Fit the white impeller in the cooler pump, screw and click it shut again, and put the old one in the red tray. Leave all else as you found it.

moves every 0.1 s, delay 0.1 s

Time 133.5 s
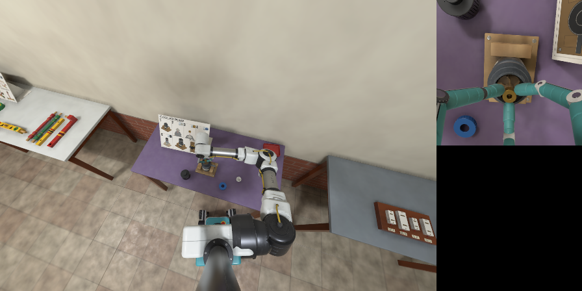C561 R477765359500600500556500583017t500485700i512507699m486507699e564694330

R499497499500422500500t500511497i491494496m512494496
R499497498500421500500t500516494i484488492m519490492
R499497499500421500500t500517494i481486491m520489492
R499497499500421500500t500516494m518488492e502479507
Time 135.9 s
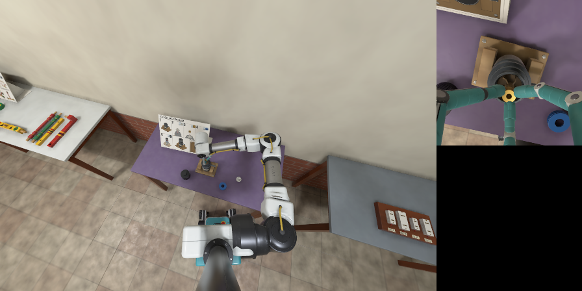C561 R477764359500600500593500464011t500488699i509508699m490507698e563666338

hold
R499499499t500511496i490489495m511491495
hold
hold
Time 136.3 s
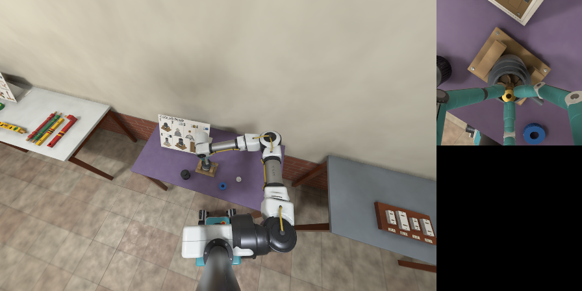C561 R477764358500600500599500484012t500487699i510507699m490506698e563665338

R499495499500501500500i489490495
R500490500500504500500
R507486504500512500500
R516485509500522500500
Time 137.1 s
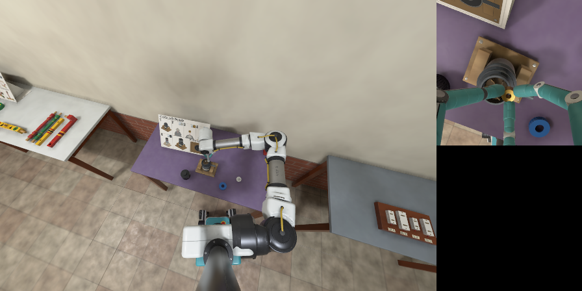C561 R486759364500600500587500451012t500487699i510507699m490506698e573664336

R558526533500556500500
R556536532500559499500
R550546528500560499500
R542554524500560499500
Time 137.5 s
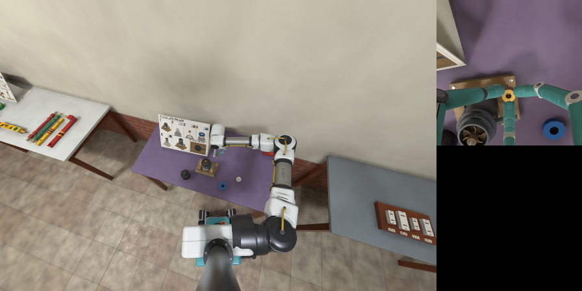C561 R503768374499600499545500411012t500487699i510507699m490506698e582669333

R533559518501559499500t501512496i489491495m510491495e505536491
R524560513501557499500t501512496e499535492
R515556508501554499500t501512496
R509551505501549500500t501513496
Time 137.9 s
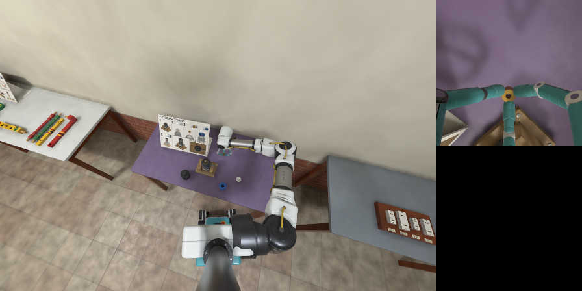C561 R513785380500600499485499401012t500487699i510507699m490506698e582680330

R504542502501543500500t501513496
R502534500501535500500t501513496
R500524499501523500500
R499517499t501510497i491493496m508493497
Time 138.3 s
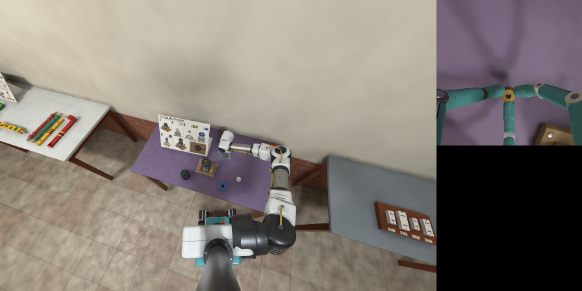C561 R515799381500600499443499418012t500487699i510507699m489506698e580688328

Rt500503499i497498499m503498499
R500504499500502500500t500499500i501500500m499500500
R500501499t500499500i501500500m499501500
R500500499500501500500t500498500i502501500m498501500
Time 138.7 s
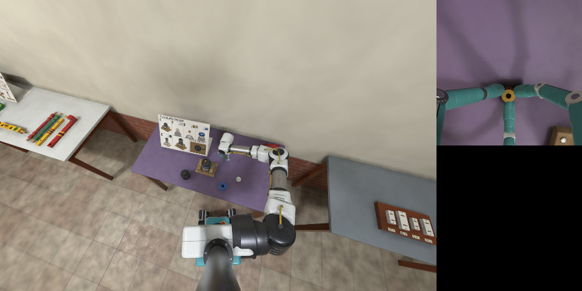C561 R515802381500600500438500422015t500485699i511508699m488507699e579690328

Rt500498500i502501500
R499499499t500494500i506503500m495503500
Ri506502500
Rm496502500
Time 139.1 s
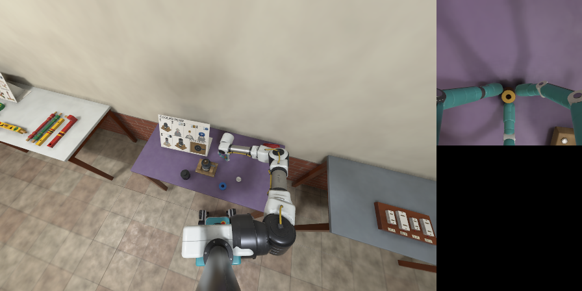C561 R515802381500600500437500422024t500481699i515510699m485509699e579690328

R499498499
R499492499500504500500i501500500
R499485499500508500500
R499472499500512500500t500505499i495497499m505497499e509486502
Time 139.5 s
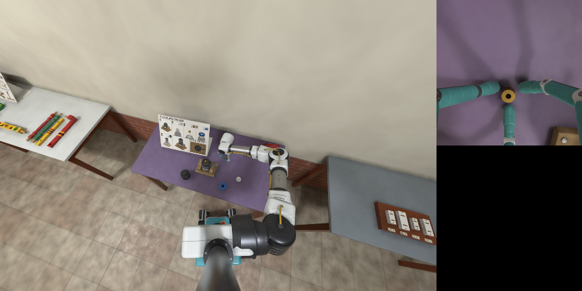C561 R515802381500600500436499423029t500479699i518510699m482510699e580690328

R497460498500515500500t500501500i499500500m501500500e511480503
R493446496500517500500t500503499i496498499m503498499e513474504
R488437492500519499500t500498501i502501501m498501501e511472505
R480432487500521499500m498501501e507471506
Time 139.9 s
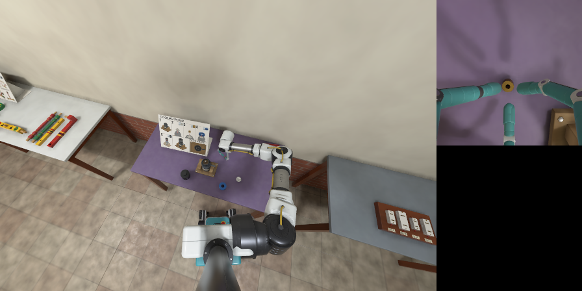C561 R514790381499600500425500434023t500482699i515509699m485509698e584683329

R471433482500522499500
R462438477500523500500
R455446472499524500500
R447455468499524500500
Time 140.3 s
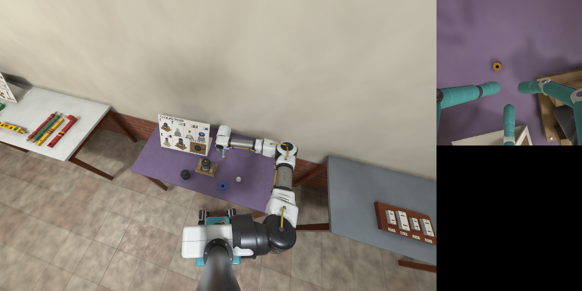C561 R506770376500600501412500453027t500480700i517510700m483510699e583675331

R442464465499523500500
R440475465500522500500e466496511
R442486465500521500500e463500510
R450499469500520500500
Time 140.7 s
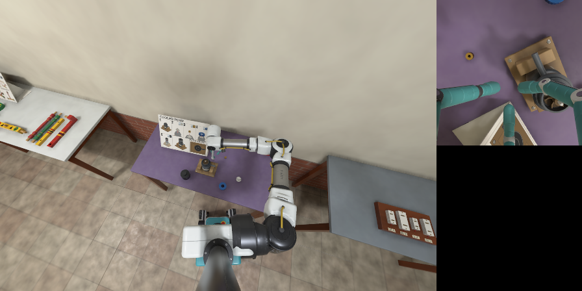C561 R489760366500600500403500476027t500480700i517510700m483510699e573674335

R459510475499518500500
R473519483499514500500
R485522491500511500500
R494521496500506500500
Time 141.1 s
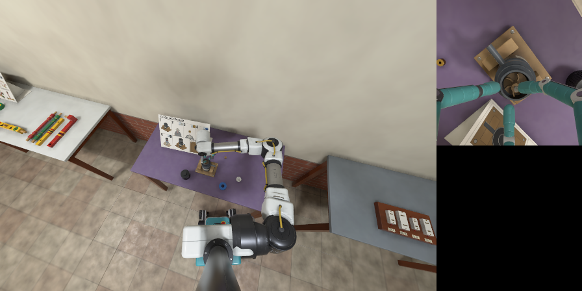C561 R478763359500600500400500494027t500480700i517510700m483510699e565678336

R498517497t500504500i497498500m502499500
Rt500506500i496497500m504498500
R499505499t500506500i495497500m504498500
R499502499500501500500t500506500i495497500m504498500
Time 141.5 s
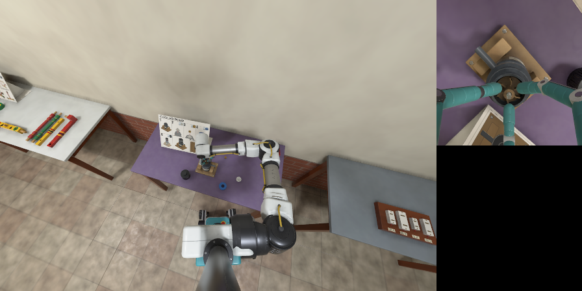C561 R477768359500600500400500498019t500485700i514508700m485508699e564680335

Rt500506500i495498500m504498500
Rt500506500i495498500m504498500
Rt500501499i500500499m504498500
Rt500505498i496497498m503498499
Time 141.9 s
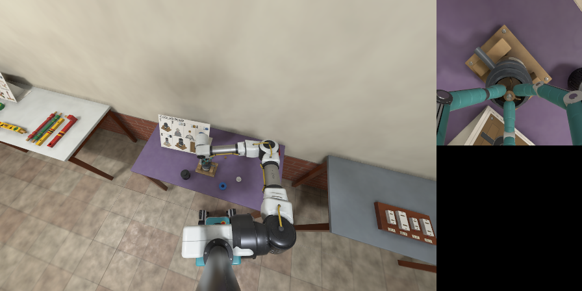C561 R477768359500600499400500499011t500489700i511506699m489506700e564680335

Rt500509496i490494496m508495496
Rt500509497i491494497m507496497
hold
R499498499m507496497
R499493499m507495497
R499488499
R499482499i491494496
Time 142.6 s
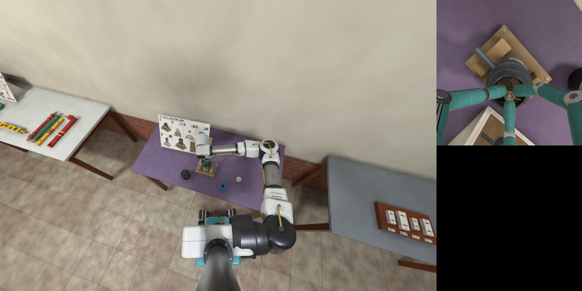C561 R477768359500600499400500498010t500489700i510506699m490506699e564680335

R499479499
R501477500501501500500m508495497
R505476501500502500500
R518479504500505500500
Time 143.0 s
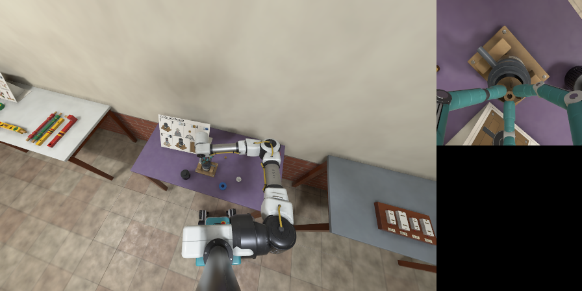C561 R477762359500600500400500499010t500489700i510506699m490506699e566677335

R533484508500507500500e531488496
R550488512500509500500
R562491516500510500500
R570494517500511500500
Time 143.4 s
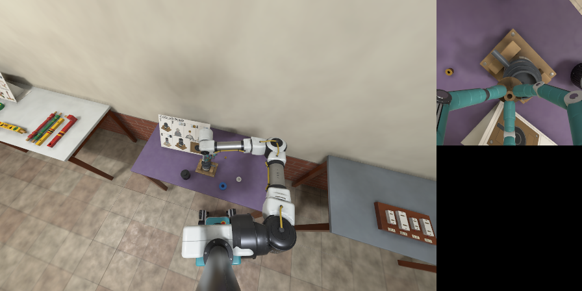C561 R488757361500600500400500506010t500489700i510506699m490506699e577674334

R573497518500512500500
R575499519500513499500
R575500519500513499500e552493475
R575501519500514499500e548494474
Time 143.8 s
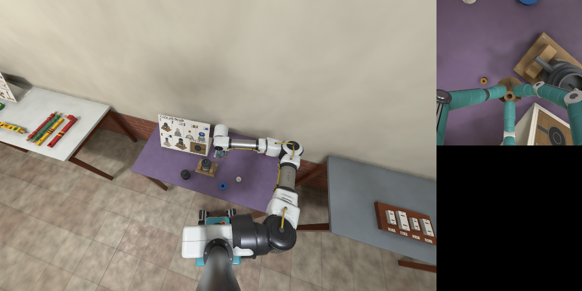C561 R509756367499600500402499518010t500489700i510506699m490506699e594672327

R575502519500515499500e547493472
R575504518500515499500e542497472
R575505518500516499500e539496472
R575506519500516499500i492493497e535496473
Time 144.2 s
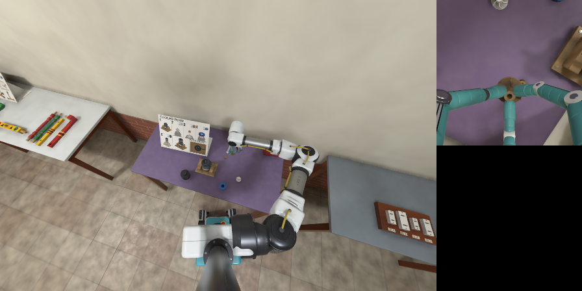C561 R532757374500600500406500533010t500489700i510506699m490506699e607671319

R575507519500516500500
R574508519500516500500
R574509519500516500500
R574511519500517499500
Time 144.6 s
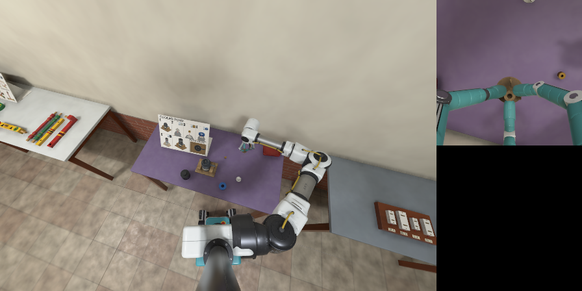C561 R555760380500600499413500549010t500489700i510506699m490506699e615670311

R574513519501517499500
R574516518501516499500e513501486
R573518518501516499500
R572521518501515499500
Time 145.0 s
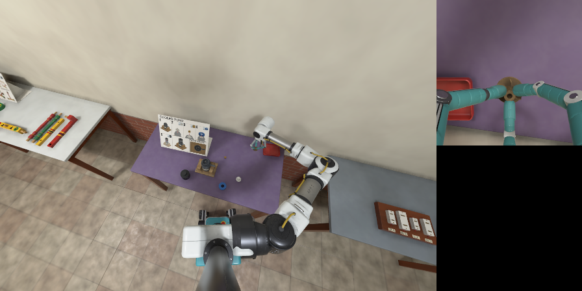C561 R577764386500600499422500563010t500489700i510506699m490506699e620671306

R570524518501515500500
R566529516500514500500
R561532515500514500500
R550534512501513499500
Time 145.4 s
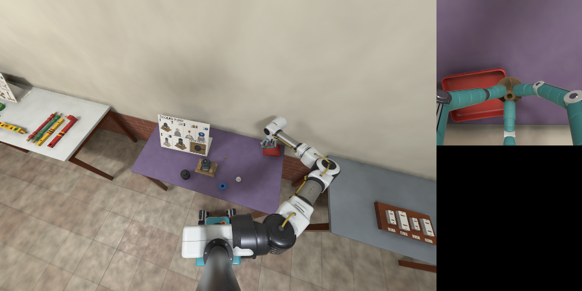C561 R598772392499600499433500574010t500489700i510506699m490506699e619674306

R539536509501513499500
R528533506501512499500
R518531503501511499500e485516511
R510524501501510499500
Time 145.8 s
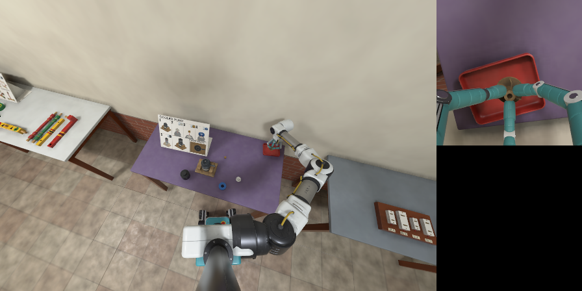C561 R611783395499600499444500583010t500489700i510506699m490506699e615679308

R504518500501508499500
R501510499501506499500
hold
hold
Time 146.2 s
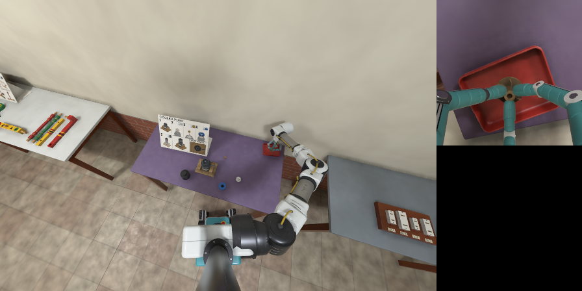C561 R613790395500600500451500587010t500489700i510506699m490506699e614681309

hold
R499498499500500500500
R499498499
hold
hold
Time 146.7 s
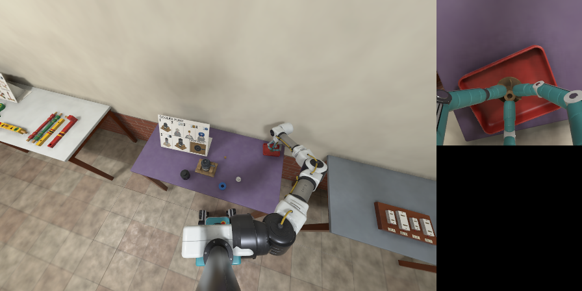C561 R613790395500600500452500587010t500489700i510506699m490506699e613681309

hold
hold
Ri490494496m508494496
R498497498
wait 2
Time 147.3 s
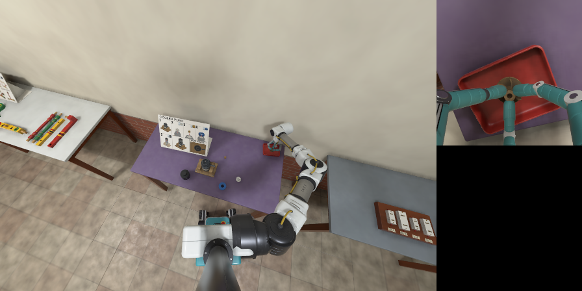C561 R613790395500600500452500587010t500489700i510506699m490506699e613681309

hold
hold
R499505498
R499511498
R499518498
